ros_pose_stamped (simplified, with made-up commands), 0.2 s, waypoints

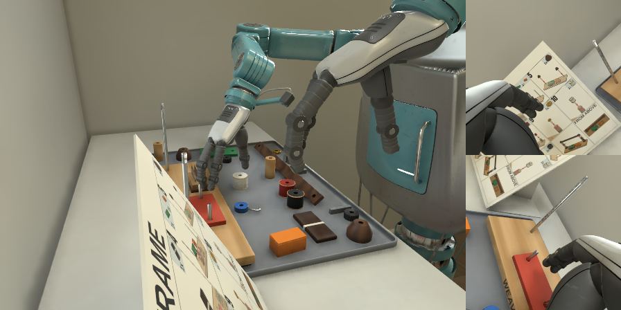R 546 -8 96, 0 -1 -100, 82 57 -1, 96, tips 15 -12 123, 22 104 125, 4 106 125. L 502 306 257, 0 0 -100, -100 0 0, 96, tips 15 12 123, 21 -106 124, 4 -106 125. Base. Camera 709 595 384, -26 -89 -37, -96 28 -1
right_pose: {position: {x: 0.5464, y: -0.0083, z: 0.0957}, orientation: {x: 0.461, y: 0.887, z: -0.004, w: 0.002}}
right_gripper: {position: 0.0960}
right_thumb: {thumb_x: 0.0152, thumb_y: -0.0123, thumb_z: 0.1228}
right_index: {index_x: 0.0215, index_y: 0.1040, index_z: 0.1248}
right_middle: {middle_x: 0.0043, middle_y: 0.1063, middle_z: 0.1255}
left_pose: {position: {x: 0.5024, y: 0.3058, z: 0.2565}, orientation: {x: 0.707, y: -0.707, z: 0.000, w: 0.000}}
left_gripper: {position: 0.0960}
left_thumb: {thumb_x: 0.0152, thumb_y: 0.0120, thumb_z: 0.1231}
left_index: {index_x: 0.0212, index_y: -0.1057, index_z: 0.1242}
left_middle: {middle_x: 0.0041, middle_y: -0.1062, middle_z: 0.1253}
base: {forward: 0.0000, left: 0.0000, turn_left: 0.000}

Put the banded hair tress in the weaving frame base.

right_pose: {position: {x: 0.5283, y: 0.0134, z: 0.0947}, orientation: {x: 0.386, y: 0.923, z: -0.004, w: 0.003}}
right_thumb: {thumb_x: 0.0152, thumb_y: -0.0127, thumb_z: 0.1236}
right_index: {index_x: 0.0215, index_y: 0.1052, index_z: 0.1247}
right_middle: {middle_x: 0.0046, middle_y: 0.1066, middle_z: 0.1254}
left_pose: {position: {x: 0.5024, y: 0.3058, z: 0.2566}, orientation: {x: 0.707, y: -0.707, z: 0.000, w: 0.000}}
base: {forward: -0.0001, left: 0.0000, turn_left: 0.000}
